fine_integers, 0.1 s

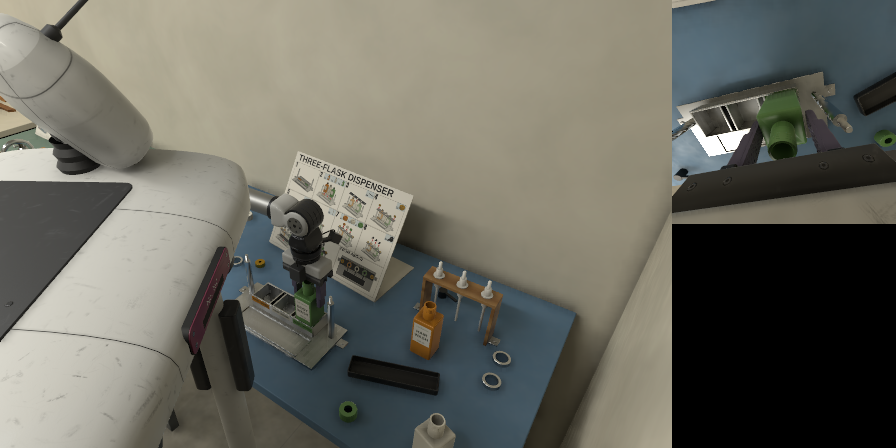R 452 -250 107, 1 0 -100, -55 -84 0, 58. Base. Camera -348 -366 852, 83 5 -56, 5 -100 -1
45177,-25005,10715,30101,-8933,115,5826,0,0,0

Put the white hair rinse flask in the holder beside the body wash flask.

45176,-25005,12565,30103,-8934,117,5826,2,2,1
